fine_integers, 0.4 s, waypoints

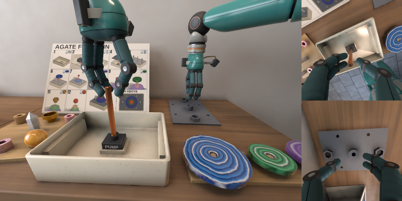R 612 -238 75, 1 0 -100, -98 21 -1, 54, tips 0 -36 145, 12 35 146, -12 35 146. L 431 31 151, 0 0 -100, -60 -80 0, 21, tips 0 20 145, 12 -18 146, -12 -18 147. Base. Head -9 21. Camera 195 -14 210, 93 -14 -35, -15 -99 0
61245,-23817,7502,-19727,24330,-110,5365,0,-3608,14502,1151,3467,14636,-1152,3467,14636,43113,3123,15149,-29809,9897,-39,2061,0,1959,14545,1151,-1789,14634,-1152,-1834,14670,0,0,0,-1487,3584

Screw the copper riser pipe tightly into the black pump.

61215,-23814,7524,-19726,24328,-112,5369,0,-3579,14499,1151,3504,14641,-1152,3505,14641,43406,3590,15159,-31129,-4126,-14,2077,0,1969,14589,1152,-1725,14639,-1152,-1822,14675,3,-1,0,-1489,3578
